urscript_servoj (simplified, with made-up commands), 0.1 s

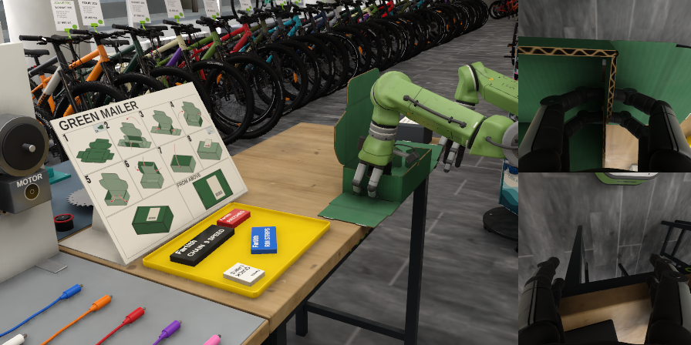R joints 25 -10 28 86 151 125 25, 452 -299 811, 16 20 -97, -1 98 20, 126, tips 18 -74 147, 18 74 147, -18 74 147, -18 -74 147. L joints -11 -4 39 73 137 120 59, 531 117 849, 18 0 -98, 0 100 0, 0, tips 18 8 129, 18 -6 130, -18 -7 130, -18 7 130. Torso joints 741. Base. Camera 106 1263 1341, 50 -80 -34, -85 -52 -4
right: servoj([0.4306, -0.1676, 0.4850, 1.5086, 2.6330, 2.1844, 0.4394])
right: rq_move(0)
right: set_thumb([0.018, -0.074, 0.147])
right: set_index([0.018, 0.074, 0.147])
right: set_middle([-0.018, 0.074, 0.147])
right: set_ring([-0.018, -0.074, 0.147])
left: servoj([-0.1913, -0.0781, 0.6770, 1.2758, 2.3963, 2.0988, 1.0354])
left: rq_move(255)
left: set_thumb([0.018, 0.008, 0.129])
left: set_index([0.018, -0.006, 0.130])
left: set_middle([-0.018, -0.007, 0.130])
left: set_ring([-0.018, 0.007, 0.130])
set_torso([0.741])
set_base([0.000, 0.000, 0.0000])

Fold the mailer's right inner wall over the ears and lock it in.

right: servoj([0.3972, -0.2067, 0.6035, 1.5422, 2.4866, 2.3915, 0.3624])
right: set_index([0.018, 0.073, 0.147])
right: set_middle([-0.018, 0.073, 0.147])
right: set_ring([-0.018, -0.073, 0.147])
left: servoj([-0.1920, -0.0760, 0.6719, 1.2730, 2.3996, 2.0924, 1.0398])
left: set_thumb([0.018, -0.003, 0.123])
left: set_index([0.018, 0.014, 0.115])
left: set_middle([-0.018, 0.013, 0.116])
left: set_ring([-0.018, -0.014, 0.115])
set_base([0.000, 0.000, -0.0002])
